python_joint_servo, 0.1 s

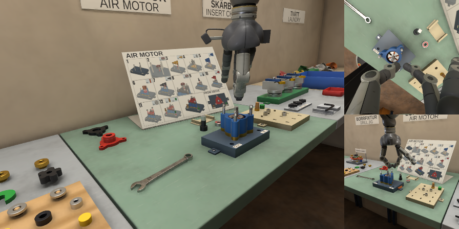R joints 19 37 12 122 -27 22 53, 511 -62 140, 5 0 -100, 66 -75 3, 6, tips 0 -16 176, 30 123 159, 0 14 178, -30 123 158. Torso joints 937. Base. Camera 180 424 250, 76 -58 -28, -62 -78 -7
arm.servo_j([0.334, 0.652, 0.215, 2.135, -0.463, 0.388, 0.930])
arm.gripper.move(0.006)
arm.move_thumb(0.000, -0.016, 0.176)
arm.move_index(0.030, 0.123, 0.159)
arm.move_middle(0.000, 0.014, 0.178)
arm.move_ring(-0.030, 0.123, 0.158)
torso.move(0.937)
base.move(0.000, 0.000, 0.000)

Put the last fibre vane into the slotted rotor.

arm.servo_j([0.297, 0.667, 0.151, 2.113, -0.357, 0.384, 1.097])
arm.gripper.move(0.008)
arm.move_index(0.030, 0.125, 0.157)
arm.move_ring(-0.030, 0.124, 0.157)
